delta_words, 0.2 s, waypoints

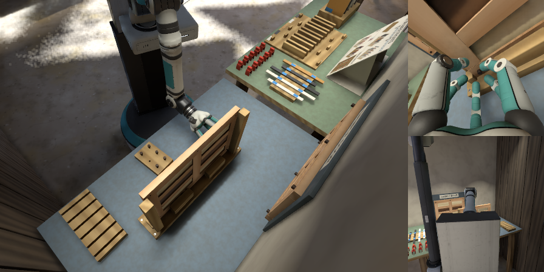R 98 861 523, 72 29 -63, -20 96 20, 42, tips 0 -35 148, 24 -8 146, 15 21 147, -15 21 146, -25 -8 146. Base. Camera 934, 4 85 53, 100 -5 0

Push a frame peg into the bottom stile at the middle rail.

R left 11 up 15 away 3 tipaway 4 ccw 6 tipright 5 open 1t500506499i502500500m501501500r499501500l498500500 B500500500
